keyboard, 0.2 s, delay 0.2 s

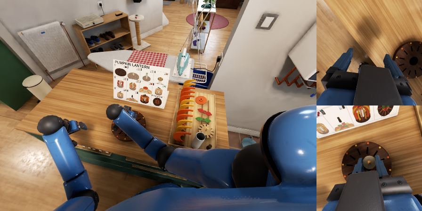R -167 702 453, 17 86 48, 95 0 -32, 36. L -449 652 316, -18 93 33, 87 0 49, 94. Base. Camera 1681, 0 80 60, 100 0 0

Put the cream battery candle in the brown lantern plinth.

R> a6 f12 s3 x36
